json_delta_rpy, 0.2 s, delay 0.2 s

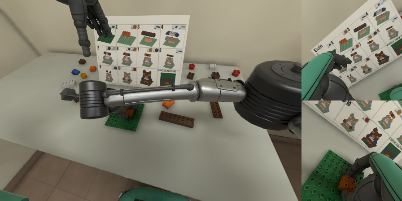R 441 169 30, 1 0 -100, 100 -7 1, 30, tips 16 22 124, 24 67 126, 7 68 126, -10 43 56, -22 41 51. L 495 217 269, 0 0 -100, -100 0 0, 96, tips 15 12 123, 21 -106 124, 4 -106 125, -13 -107 122, -28 -104 102. Base. Head 11 33. Camera 218 17 381, 63 16 -76, 18 -98 -6

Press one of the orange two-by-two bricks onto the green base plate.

{"right": {"position": {"x": -8.7, "y": -32.5, "z": 12.4}, "rotation": {"roll": 0.0, "pitch": -0.1, "yaw": 2.1}, "grip": 0.57, "thumb": {"thumb_x": 0.0, "thumb_y": -7.3, "thumb_z": 0.9}, "index": {"index_x": 0.1, "index_y": 10.0, "index_z": -0.1}, "middle": {"middle_x": 0.0, "middle_y": 9.5, "middle_z": 0.9}, "ring": {"ring_x": 0.1, "ring_y": -1.3, "ring_z": 4.0}, "little": {"little_x": -0.3, "little_y": -0.8, "little_z": 4.1}}}
